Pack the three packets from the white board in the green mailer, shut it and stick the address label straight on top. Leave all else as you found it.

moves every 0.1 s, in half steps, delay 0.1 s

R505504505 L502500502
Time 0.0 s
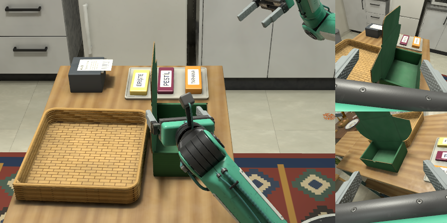C535 R562677626425540447451522585110e642723712 L503678508476521595597509523110e581722422

B499497506
R503504506 B498488521
B498478538
B497471550
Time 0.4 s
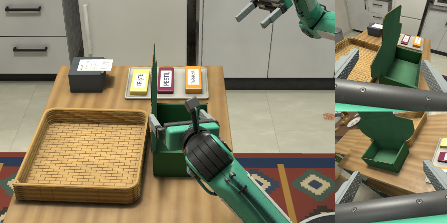C535 R560676624428540444448521583110e639722714 L506679504472520594596509527110e586722421

B496469554
B496472549
B498480536
B499490518
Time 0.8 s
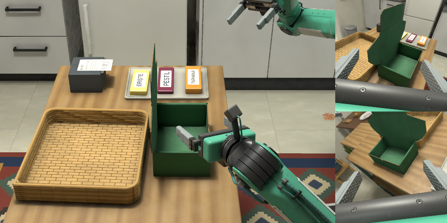C535 R556677621437540433436522574110e619722720 L520678494458521588591509541110e611722423

L498502500
hold
hold
hold
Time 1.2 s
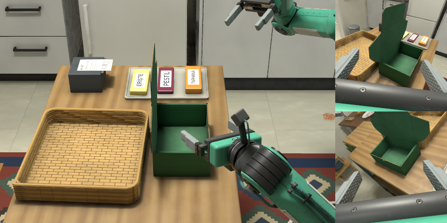C535 R554676619438540432434522572110e614722721 L521679491456520587590509543110e616722424

hold
hold
hold
R487526527508486501495
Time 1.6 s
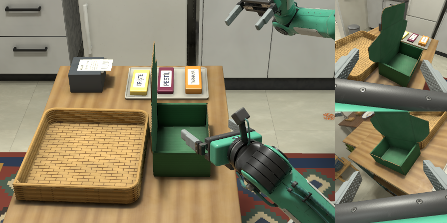C535 R555677620438540432435522572110e614722721 L521678492456521587590509543110e616722424

R468548550516474499490
R460556560516468499500
R462554560516468501495
R462554558518468501500
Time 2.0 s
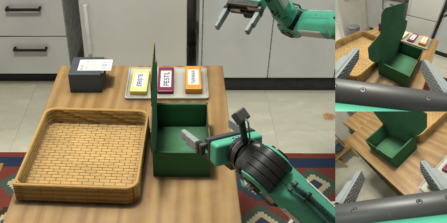C535 R547686629452547426422514560095e619725722 L521678492456521587590509543110e616722424

R463554555520470500495
R462554558520470500500e456502483
R462554560518468501495
R462554560518468501500
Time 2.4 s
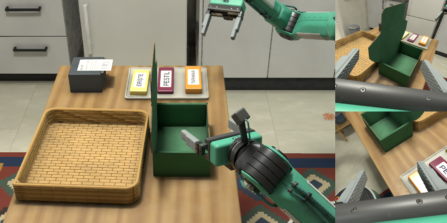C535 R538697641469558424409506541085e617727720 L521678492456520587590509543110e616722424

R462554558518470501495
R462554560520470500500
R460554560520470500495
R460552558518470501500e446476483 L503500504
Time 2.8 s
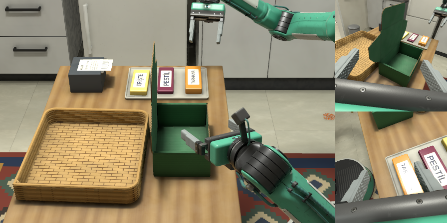C535 R528708653487568428402501519075e610726717 L521678492456521587590509543110e616722424

R463550555518472501500e456460494
R480530536512482500500e471466497
R497510515e481484495
hold
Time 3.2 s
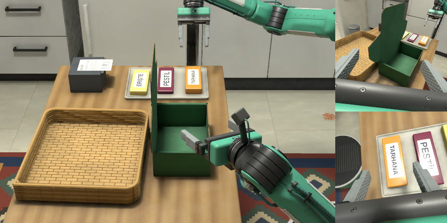C535 R522716662499575434400500502075e604720716 L521678492456521587590509543110e616721424

R502502502
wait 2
R502504502
R503506504
hold
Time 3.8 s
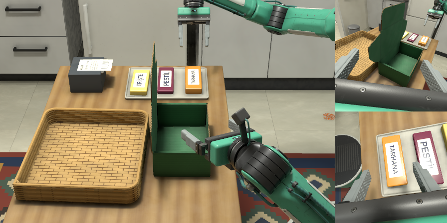C535 R522716662499576434400500502075e604720717 L522678492456521587590509543110e616721424

hold
hold
R500532476500500500497
R497564448
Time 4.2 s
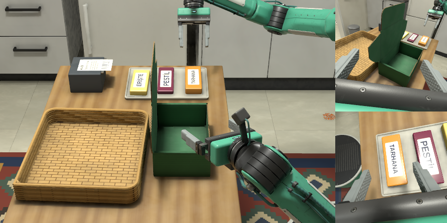C535 R522717662498576434400500503074e604720717 L522678492456521587590509543110e616721424

R493576440498500500497
R495572448
R500568464
R503556481
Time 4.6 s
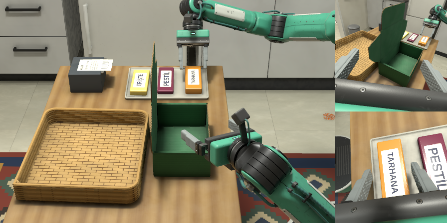C535 R520733649499575434400500502069e604727713 L521678492456521587590509543110e616722424

R503540491
R502526498
R500514502
hold
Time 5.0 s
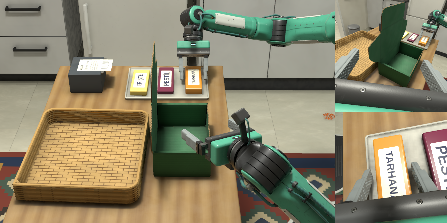C535 R520741647499575434400500503069e606731712 L522678492456521587590509543110e616721424

hold
R503502504500500500497
hold
R502502502500500500497
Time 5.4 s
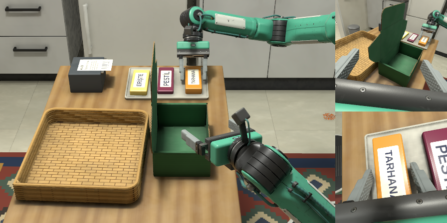C535 R520741648499575434400500503066e606731712 L522678492456521587590509543110e616721424

hold
R500500502500500500497
hold
R502502502500500500497
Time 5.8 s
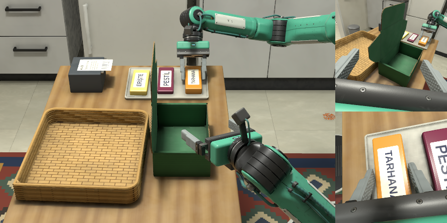C535 R520741648499575434400500503060e606731712 L522678492456521587590509543110e616721424

hold
R503502504500500500497
hold
R501498504
R500474502
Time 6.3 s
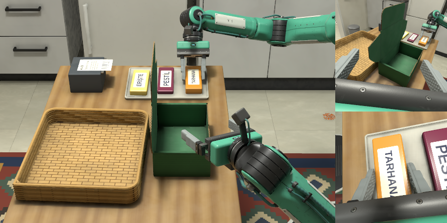C535 R520741648499575434400500503056e606731712 L522678492456521587590509543110e616721424

R500446500
R499426492
R497420482
R493416471
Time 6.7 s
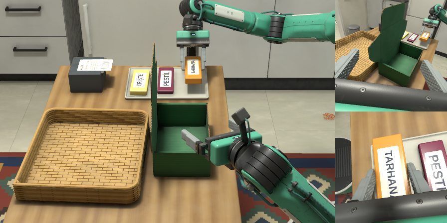C535 R520728646499575434400500503056e603727712 L522678492456521587590509543110e616721424

R490420467
R494450479
hold
hold
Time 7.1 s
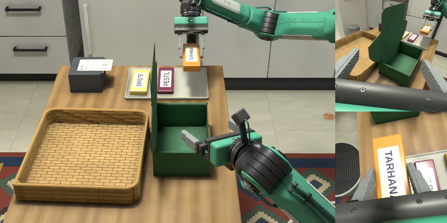C535 R518715640499576435400501503056e594722709 L521678492456520587590509543110e616721424

R503502504
R501500494
R496500458
R491502418500500502500
